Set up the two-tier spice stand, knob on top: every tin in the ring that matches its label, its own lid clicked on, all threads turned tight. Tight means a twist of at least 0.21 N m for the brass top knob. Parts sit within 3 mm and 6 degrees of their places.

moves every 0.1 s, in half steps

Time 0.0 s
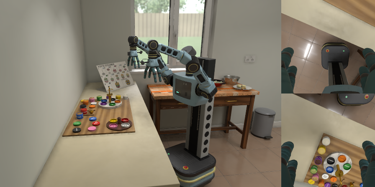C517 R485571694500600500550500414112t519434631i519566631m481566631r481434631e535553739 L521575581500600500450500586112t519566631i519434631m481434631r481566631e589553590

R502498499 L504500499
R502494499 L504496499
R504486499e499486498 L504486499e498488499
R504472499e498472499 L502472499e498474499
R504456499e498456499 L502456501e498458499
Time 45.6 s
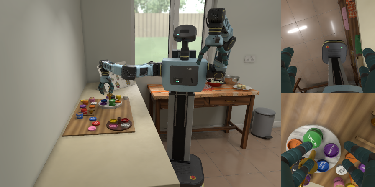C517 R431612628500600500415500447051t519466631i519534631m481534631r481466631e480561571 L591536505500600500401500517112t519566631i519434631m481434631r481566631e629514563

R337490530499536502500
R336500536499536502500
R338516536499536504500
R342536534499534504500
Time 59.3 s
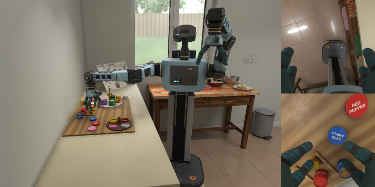C517 R417626578500600501451501413051t518466631i519534631m481534631r481466631e492565563 L591536505500600500401500517112t519566631i519434631m481434631r481566631e629514564

R497526468498474501500
R499516487
hold
hold
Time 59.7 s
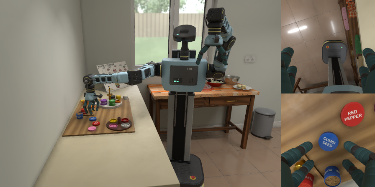C517 R416629574500600500461500408051t518466631i519534631m481534631r481466631e492567563 L591536505500600500401500517112t519566631i519434631m481434631r481566631e629514564

hold
R502512501
R502528501
R501550502
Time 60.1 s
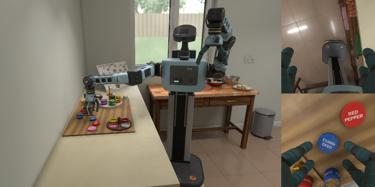C517 R417632573500600500461500408051t518466631i519534631m481534631r481466631e492568563 L591536505500600500401500517112t519566631i519434631m481434631r481566631e629514564

R501564502
R501562502
R503552503
R504532501
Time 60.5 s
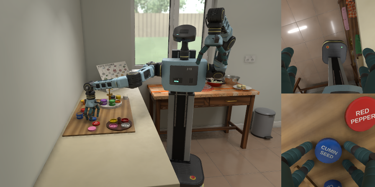C517 R416642573500600500461500408051t518466631i519534631m481534631r481466631e491572564 L591536505500600500401500517112t519566631i519434631m481434631r481566631e629514564

R504516501
hold
hold
hold
Rt500505500i500494500m500494500r500506500
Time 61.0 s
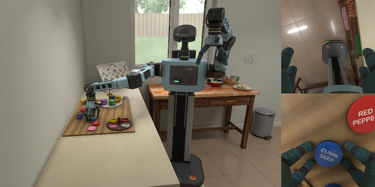C517 R417644573500600500461500408051t518467631i519534631m481534631r481466631e491573564 L591536505500600500401500517112t519566631i519434631m481434631r481566631e629514564

Rt500512500i500488500m500488500r500512500
Ri500488500m500488500
Rt500511500i500488500m500488500r500512500
Rt500506498i500489497m500490497r500509497
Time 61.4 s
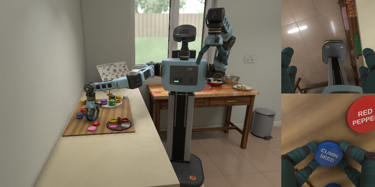C517 R417643573500600500461500408034t519476631i519526632m481526632r481475631e491573564 L591536505500600500401500517112t519566631i519434631m481434631r481566631e629514564

Rt500521491i500466484m500466484r500532485
Rt500534481i500449465m500450465r500548467
Rt500537477i500447458m500448458r500552459
R501494502t499536479i500448459m500449459r500551460
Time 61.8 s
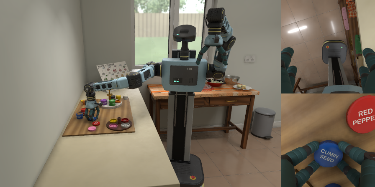C517 R417644573500600500461500408029t520479629i519524631m481523630r481478630e491573564 L591536505500600500401500517112t519566631i519434631m481434631r481566631e629514564

R499474502
R494446505500494500500t498534481r500550461e496488501
R470410510500474500500e474470511
R440386520500450500500
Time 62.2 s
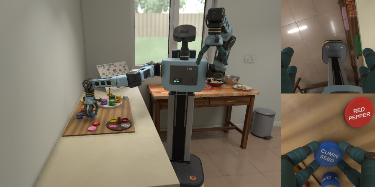C517 R414634574500600500468500405029t520479629i519524631m481523630r481478630e490571564 L591536505500600500401500517112t519566631i519434631m481434631r481566631e629513564

R404396530500422500500
R381422538500404500500
R389456537500410500500
R416480532499428502500
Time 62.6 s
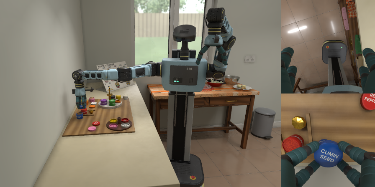C517 R396622579501600500516500401029t520479629i519524631m481523630r481478630e474565576 L590536505500600500401500517112t519566631i519434631m481434631r481566631e629513564

R451492519499456502500
hold
hold
hold
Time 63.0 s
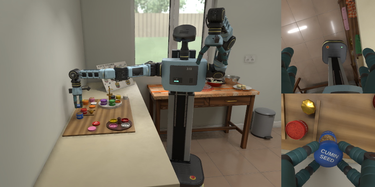C517 R392622581500600500529500404029t520479629i519524631m481523630r481478630e468565582 L591536505500600500401500517112t519566631i519434631m481434631r481566631e629513564

R501498502
hold
R501504502
R501514502
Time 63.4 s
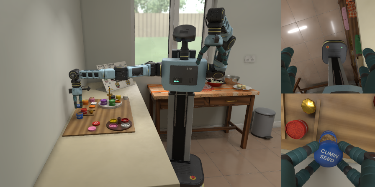C517 R392622581500600500529500404029t520479629i519524631m481523630r481478630e468565582 L591536505500600500401500517112t519566631i519434631m481434631r481566631e629513564

R501532502
R501548502
R503554503
R503548503
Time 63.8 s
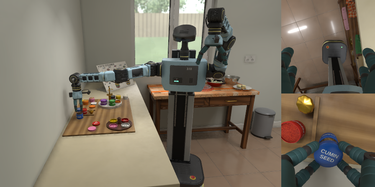C517 R391630581500600500529500404029t520479629i519524631m481523630r481478630e468569583 L591536505500600500401500517112t519566631i519434631m481434631r481566631e629513564

R503538503
R504526501
R502520501
R502516501
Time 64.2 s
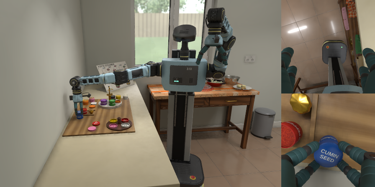C517 R391635581500600500529500404029t520479629i519524631m481523630r481478630e468571583 L591536505500600500401500517112t519566631i519434631m481434631r481566631e629513564

R501518502
R501522502
R499526502i501448458m501449459r501550460
R499528502
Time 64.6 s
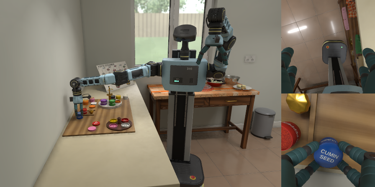C517 R391637581500600500529500404029t520479629i519524631m481523630r481478630e467573584 L591536505500600500401500517112t519566631i519434631m481434631r481566631e629513564

R498532499
hold
hold
Rt499535480i500449460m500449460r500550461
R498528501
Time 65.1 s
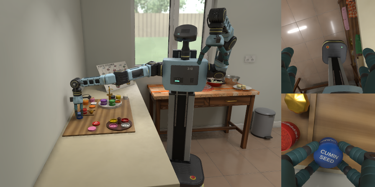C517 R391637581499600500529500404028t520479629i519523630m481523630r481478630e466573585 L592536505500600500401500517112t519566631i519434631m481434631r481566631e629513563

hold
R498526501
R499510502
R501494502
R501474502
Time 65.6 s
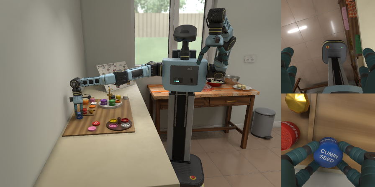C517 R391637581500600500529500404029t520479629i519524630m481523630r481478630e467573585 L591536505500600500401500517112t519566631i519434631m481434631r481566631e629514563

R505452506500498500500
R512416522500486500500
R522386546500470500500t497533482i500450463m500452465r500548465
R532380582500444500500t497528487i500455472m500457473r500543473
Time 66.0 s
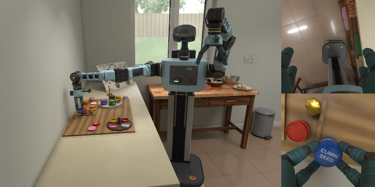C517 R393624585500600500539500408029t521479629i519524631m481522630r481478630e469567581 L591536505500600500401500517112t519566631i519434631m481434631r481566631e629513564

R537394617500422500500t497530485i500453469m500455470r500545470
R542428643500404500500t498533481i500449462m500452464r500548464
R544460658500394500500t498535479i500448459m500450461r500550461
R546482665502388501500e487488517
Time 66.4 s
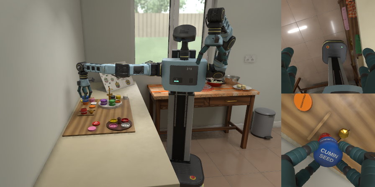C517 R399613607500600499580500439029t521478629i519524631m481522630r481478630e471559580 L591536505500600500401500517112t519566631i519434631m481434631r481566631e629513564

R545492669502386501500e477496529
R547496670502384501500t498535480
R549498668502384501500
R556500666502384501500
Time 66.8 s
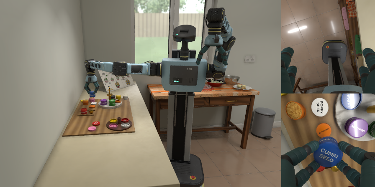C517 R406613634500600499600500500029t521479629i519524631m481522630r481478630e466558586 L591536505500600500401500517112t519566631i519434631m481434631r481566631e629514563

R565500658502388501500
R577504630502398501500
R583510595502412501500
R570522552502436501500
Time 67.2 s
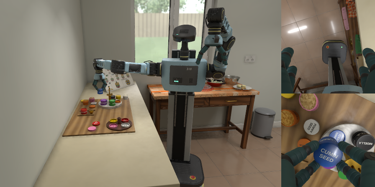C517 R418614654499600499585501552029t521479629i519524631m481522630r481478630e463556592 L591536505500600500401500517112t519566631i519434631m481434631r481566631e629514563

R550530521502458499500
R528526504
hold
Rt497533482i500450463m500452465r500548465
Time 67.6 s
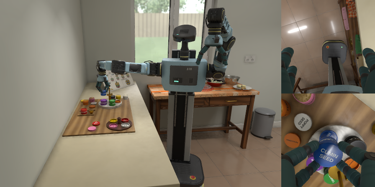C517 R422618655500600500578500563029t521479629i519524631m481522630r481478630e463556591 L591536505500600500401500517112t519566631i519434631m481434631r481566631e628514563

Rt497528486i500455471m500458473r500543473
Rt498525489i500459476m500462478r500538478
hold
R502504501
R504514501
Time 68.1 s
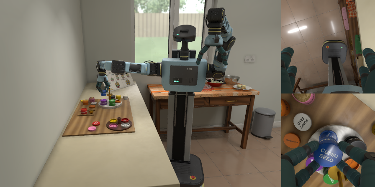C517 R422618655500600500578500563030t521478629i519524631m481522630r481478630e463556591 L591536505500600500401500517112t519566631i519434631m481434631r481566631e629514563

R504528501
R504542501
R504546501
R504542501t498529486i500454471m500457473r500543473
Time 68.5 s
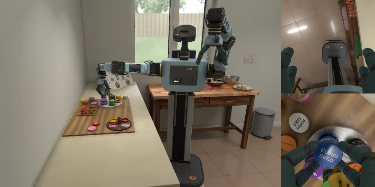C517 R423625655500600500578500563030t521478629i519524631m481522630r481478630e463557591 L591536505500600500401500517112t519566631i519434631m481434631r481566631e629514563

R504534501t497533482i500451465m500454467r500547467
R502526501t497535479i500448459m500451461r500550461
R502520501t498531484i500452467m500455469r500546469
R502516501t498526488i500458475m500461477r500539477e498514499
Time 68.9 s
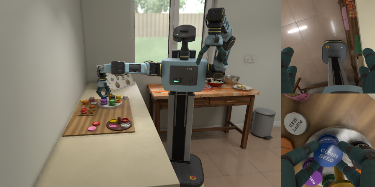C517 R423629655500600500578500563030t520478629i519524631m481522630r481478630e462558592 L591536505500600500401500517112t519566631i519434631m481434631r481566631e629514563

R502514501i500459476m501462478r501538478e501510496
R502512501
R502510501
hold
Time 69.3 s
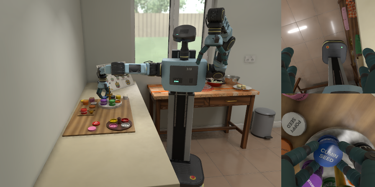C517 R423632655500600500578500563030t520478629i519524631m481522630r481478630e462560592 L591536505500600500401500517112t519566631i519434631m481434631r481566631e628514563

hold
Rt498528487i500456474m501459476r501541476
Rt498531484i500452468m500455470r500545470
Rt498534481i500449462m500452464r500548464
Rt498528486i500456473m500459474r500542474
Rt499510497i500483495m500484495r500516495
Rt500499500i500501500m500501500r500499500
Rt500497500i500503500m500503500r500497500
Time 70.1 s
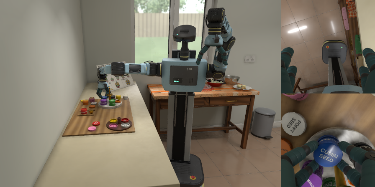C517 R423632655500600500578500563033t521476629i519526631m481524631r481475630e462560592 L591536505500600500401500517112t519566631i519434631m481434631r481566631e628514563

Rt500495500i500505500m500505500r500496500
Rt499491501i500508500m500510500r500492500
Rt499490501i500508500m500511500r500490500
Rt498494501i500505500m500507500r500493500
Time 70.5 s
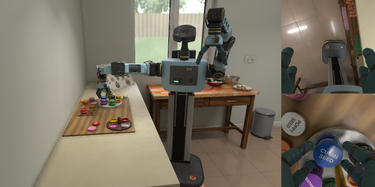C517 R423632655500600500578500563050t520467630i519533631m481533631r481468630e462560592 L591536505500600500401500517112t519566631i519434631m481434631r481566631e628514563

Ri500502500m500502501r500497501
hold
R501494502
R501478502499498502500
R496460505499494502500
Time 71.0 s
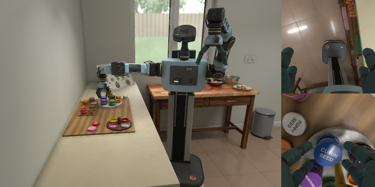C517 R422630655500600500577500563052t519466630i519534631m481533631r481466631e462560592 L591536505500600500401500517112t519566631i519434631m481434631r481566631e628514563

R474456509500478500500
R450464508500456500500
R424478474500424500500
R412490431500400500500
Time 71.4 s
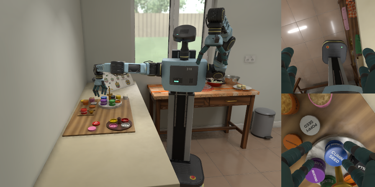C517 R414625653500600500557500582052t519466631i519534631m481533631r481466631e461559595 L591536505500600500401500517112t519566631i519434631m481434631r481566631e628514563

R418498395499390502500
R433504385499394502500
R456518408499420502500
R472530440499448502500
